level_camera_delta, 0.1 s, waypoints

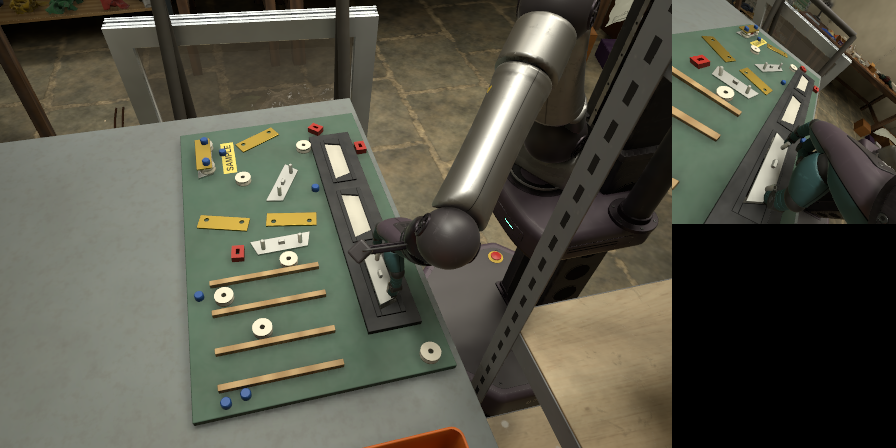R 87 681 504, -6 100 -1, -23 0 97, 48, tips 15 5 124, 15 90 126, 6 45 63, -10 43 56, -22 42 51. Base. Camera 737, 1 75 66, 100 -1 0

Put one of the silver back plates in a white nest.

R501505499498501510486t501508501i500491500m500500500r500500500l500500500 B500499500
